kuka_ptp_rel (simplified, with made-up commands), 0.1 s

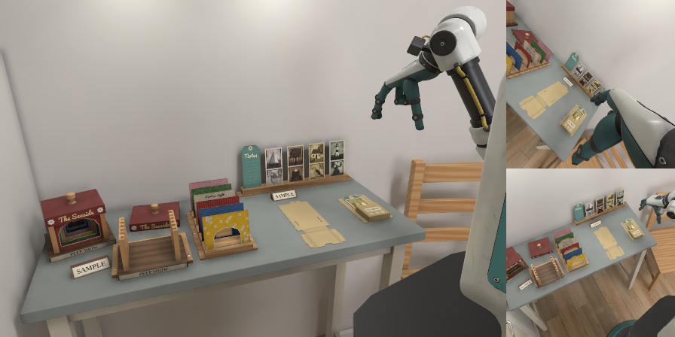R joints 37 35 124 39 -116 20, 472 -334 299, 0 0 -100, 100 0 0, 96, tips 15 -12 123, 23 106 124, 6 106 125, -10 40 66, -21 39 60. Torso joints 364. Base. Camera -81 384 526, 79 -48 -38, -52 -85 -2

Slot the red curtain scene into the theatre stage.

SET_base({forward 0.6, left -2.8, turn_left 2.41})
